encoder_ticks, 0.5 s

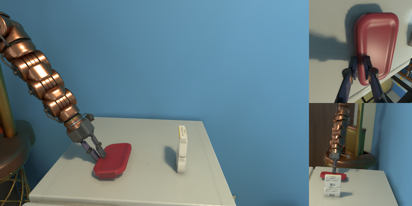R joints -53 7 -7 31 53 2 46, 379 447 948, 36 40 -85, 49 69 53, 14. Torso joints 578. Camera 969 271 1359, -77 53 -34, 56 83 2
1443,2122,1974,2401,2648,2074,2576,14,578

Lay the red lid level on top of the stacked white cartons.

1586,2111,1847,2337,2669,2178,2713,10,578
